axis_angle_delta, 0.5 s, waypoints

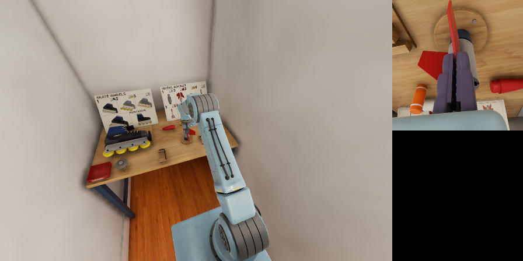R 682 0 112, -1 -1 -100, -2 100 -1, 2. Camera 19 158 742, 70 -24 -67, -32 -95 0

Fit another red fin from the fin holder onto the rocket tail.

position: 0.0 0.0 -0.3; gripper: 1.6
